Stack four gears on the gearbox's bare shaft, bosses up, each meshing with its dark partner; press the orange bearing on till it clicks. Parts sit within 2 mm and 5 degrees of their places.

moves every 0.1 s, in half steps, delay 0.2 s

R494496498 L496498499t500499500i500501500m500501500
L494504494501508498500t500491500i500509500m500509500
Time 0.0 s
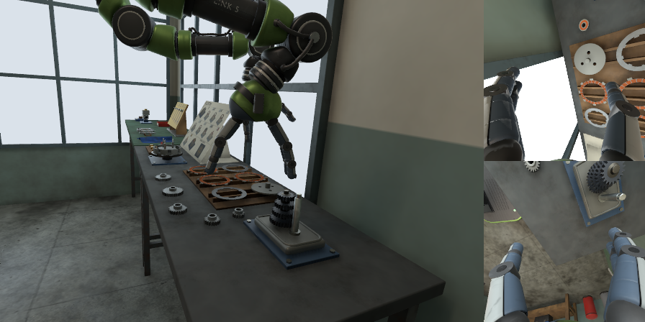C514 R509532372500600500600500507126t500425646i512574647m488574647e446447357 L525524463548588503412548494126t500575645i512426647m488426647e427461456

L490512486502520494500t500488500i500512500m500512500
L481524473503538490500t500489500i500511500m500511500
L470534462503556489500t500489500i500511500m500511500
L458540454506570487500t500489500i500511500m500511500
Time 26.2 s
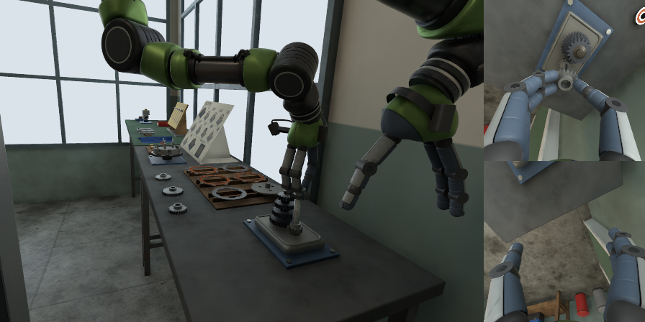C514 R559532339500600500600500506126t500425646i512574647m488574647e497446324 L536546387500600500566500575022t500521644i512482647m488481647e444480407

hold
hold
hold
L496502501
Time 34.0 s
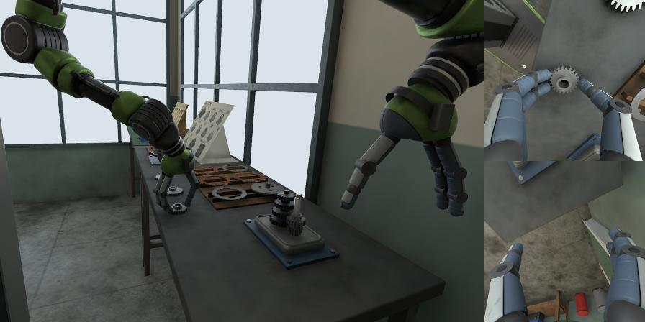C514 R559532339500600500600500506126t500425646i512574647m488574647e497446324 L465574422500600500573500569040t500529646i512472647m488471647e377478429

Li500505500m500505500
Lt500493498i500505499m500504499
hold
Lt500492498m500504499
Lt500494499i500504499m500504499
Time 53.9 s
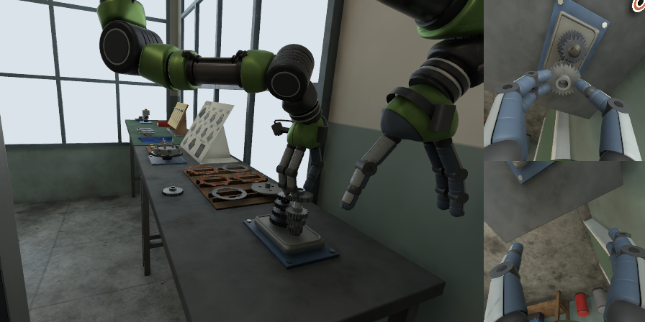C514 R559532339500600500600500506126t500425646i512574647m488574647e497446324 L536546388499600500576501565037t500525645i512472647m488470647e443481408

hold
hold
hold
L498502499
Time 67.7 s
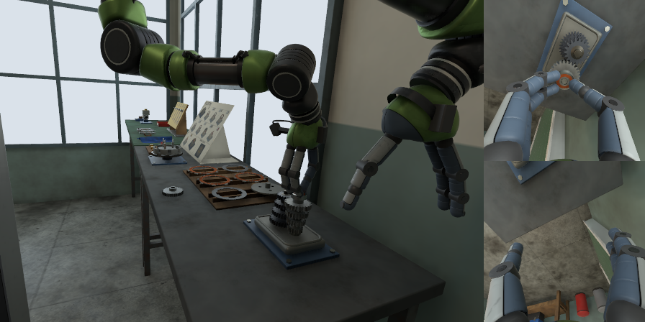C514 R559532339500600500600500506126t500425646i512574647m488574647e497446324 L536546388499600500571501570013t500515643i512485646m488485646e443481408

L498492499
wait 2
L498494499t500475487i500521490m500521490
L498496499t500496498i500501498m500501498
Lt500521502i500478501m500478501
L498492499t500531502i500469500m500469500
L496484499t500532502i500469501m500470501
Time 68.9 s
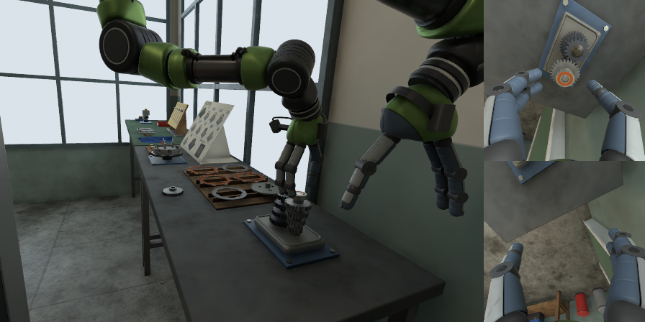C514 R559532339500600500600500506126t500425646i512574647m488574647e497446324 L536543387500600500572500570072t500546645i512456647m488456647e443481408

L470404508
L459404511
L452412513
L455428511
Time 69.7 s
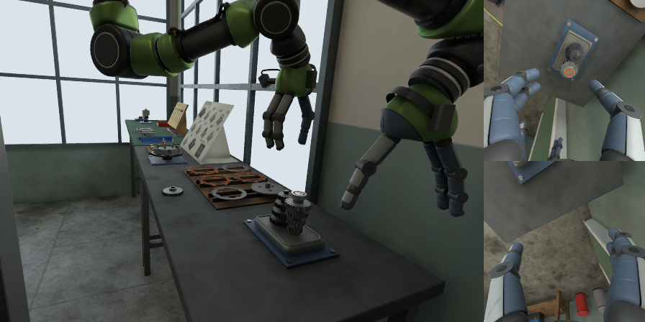C514 R559532339500600500600500506126t500425646i512574647m488574647e497446324 L528520390500600500572500570075t500547646i512454647m488455647e437483410

hold
hold
hold
hold
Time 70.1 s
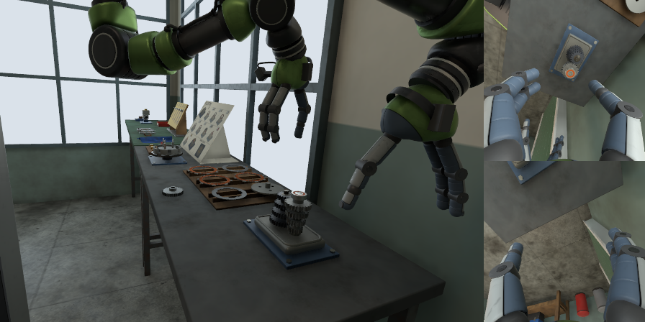C514 R559532339500600500600500506126t500425646i512574647m488574647e497446324 L526517390500600500572500570075t500547646i512454647m488455647e436483410

hold
hold
hold
hold
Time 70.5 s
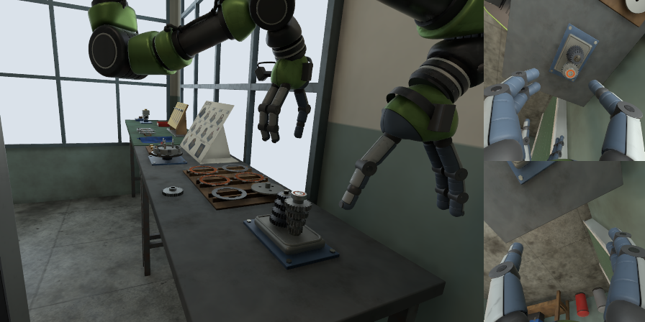C514 R559532339500600500600500506126t500425646i512574647m488574647e497446324 L526517390500600500572500570075t500547646i512454647m488455647e436483410

hold
hold
hold
hold
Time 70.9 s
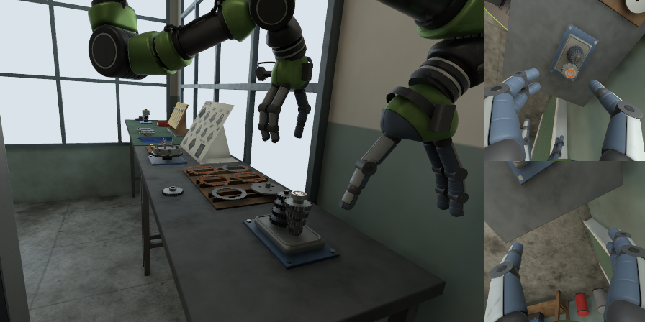C514 R559532339500600500600500506126t500425646i512574647m488574647e497446324 L526517390500600500572500570075t500547646i512454647m488455647e436483410

done
